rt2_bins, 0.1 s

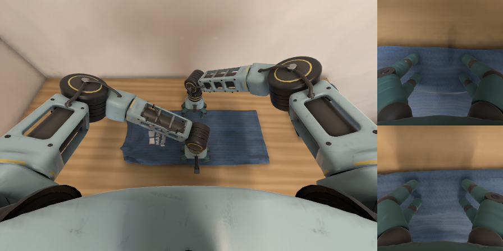R 510 -27 27, 0 0 -100, 0 -100 0, 70, tips 18 -43 131, 19 43 131, -19 43 131, -19 -43 131. L 285 -27 27, 0 0 -100, 0 100 0, 69, tips 18 42 131, 19 -43 131, -19 -43 131, -19 43 131. Base. Head 0 62. Camera 119 0 636, 47 0 -88, 0 -100 0

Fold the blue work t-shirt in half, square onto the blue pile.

0 128 128 127 128 128 128 95 128 128 128 128 128 128 128 128 128 128 128 128 128 128 128 128 128 128 97 128 128 128 128 128 128 128 128 128 128 128 128 128 128 128 128 128
